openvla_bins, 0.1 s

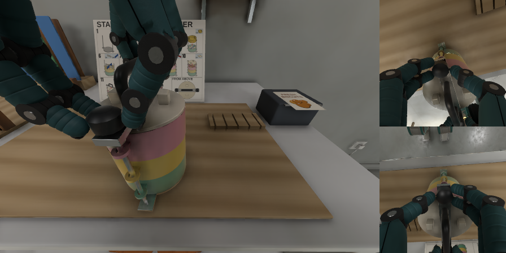R -66 -12 101, 0 80 61, -100 -2 2, 23, tips 0 -20 145, 12 20 147, -12 21 147. L -61 -99 214, 0 80 60, 93 22 -28, 23, tips 0 20 145, 12 -21 146, -12 -20 146. Base. Head 0 37. Camera 233, 0 -80 -60

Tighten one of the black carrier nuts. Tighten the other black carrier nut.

128 128 129 127 98 105 49 128 128 128 128 129 128 128 128 128 128 128 128 128 97 104 47 128 128 128 128 128 128 128 128 128 128 128 128 128 128
